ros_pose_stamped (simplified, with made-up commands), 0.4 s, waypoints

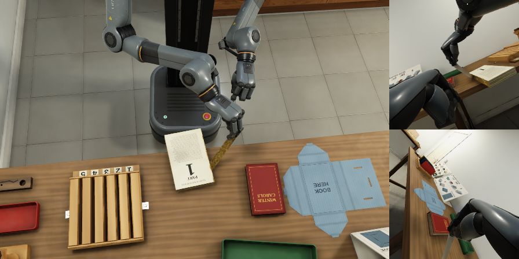R 571 118 1003, 44 19 -88, 51 75 42, 0, tips 14 44 124, 24 48 124, 6 51 126, -13 48 121. L 417 145 929, 49 -23 -84, -87 -13 -48, 0, tips 24 -44 80, 23 -47 124, 6 -44 75, -13 -40 67. Base. Camera 1006 -71 1975, -41 6 -91, 3 100 5
right_pose: {position: {x: 0.5714, y: 0.1180, z: 1.0031}, orientation: {x: 0.310, y: 0.918, z: 0.166, w: 0.184}}
right_gripper: {position: 0.0000}
right_thumb: {thumb_x: 0.0144, thumb_y: 0.0437, thumb_z: 0.1235}
right_index: {index_x: 0.0235, index_y: 0.0475, index_z: 0.1240}
right_middle: {middle_x: 0.0056, middle_y: 0.0507, middle_z: 0.1263}
right_ring: {ring_x: -0.0126, ring_y: 0.0478, ring_z: 0.1213}
left_pose: {position: {x: 0.4173, y: 0.1451, z: 0.9291}, orientation: {x: -0.702, y: 0.653, z: -0.269, w: 0.090}}
left_gripper: {position: 0.0000}
left_thumb: {thumb_x: 0.0237, thumb_y: -0.0439, thumb_z: 0.0805}
left_index: {index_x: 0.0235, index_y: -0.0474, index_z: 0.1239}
left_middle: {middle_x: 0.0056, middle_y: -0.0439, middle_z: 0.0751}
left_ring: {ring_x: -0.0131, ring_y: -0.0404, ring_z: 0.0671}
base: {forward: 0.0000, left: 0.0000, turn_left: 0.000}

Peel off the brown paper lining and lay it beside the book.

right_pose: {position: {x: 0.6150, y: 0.1569, z: 1.0766}, orientation: {x: 0.348, y: 0.906, z: 0.207, w: 0.123}}
right_thumb: {thumb_x: 0.0223, thumb_y: 0.0806, thumb_z: 0.1027}
right_index: {index_x: 0.0217, index_y: 0.0277, index_z: 0.1137}
right_middle: {middle_x: 0.0056, middle_y: 0.0363, middle_z: 0.1181}
right_ring: {ring_x: -0.0122, ring_y: 0.0487, ring_z: 0.1213}
left_pose: {position: {x: 0.4177, y: 0.1449, z: 0.9291}, orientation: {x: -0.702, y: 0.653, z: -0.269, w: 0.089}}
left_thumb: {thumb_x: 0.0231, thumb_y: -0.0439, thumb_z: 0.0809}
left_index: {index_x: 0.0234, index_y: -0.0465, index_z: 0.1236}
left_middle: {middle_x: 0.0056, middle_y: -0.0436, middle_z: 0.0751}
left_ring: {ring_x: -0.0131, ring_y: -0.0400, ring_z: 0.0673}
